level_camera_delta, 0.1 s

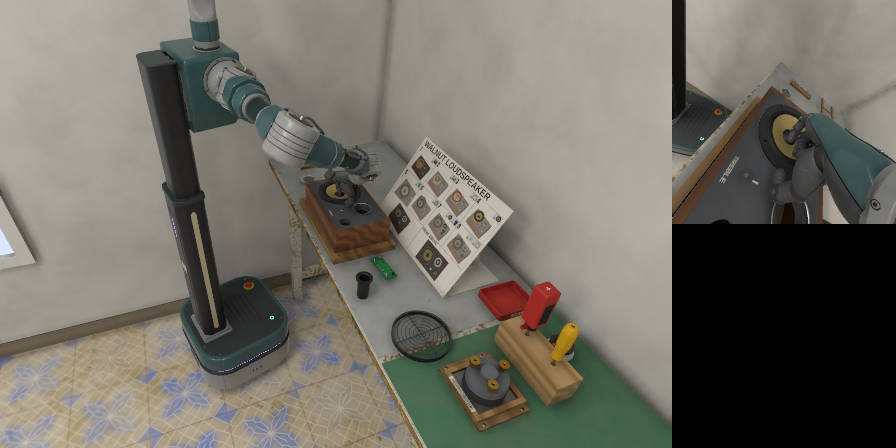R 49 796 1136, -2 100 4, -36 -5 93, 28, tips 16 17 107, 16 76 107, 6 43 74, -10 40 66, -21 39 60. Base. Camera 898, 2 62 79, 100 -3 0

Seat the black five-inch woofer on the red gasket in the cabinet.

R502505503500500500499t500500500i500500500m500500501r500500500l500500501
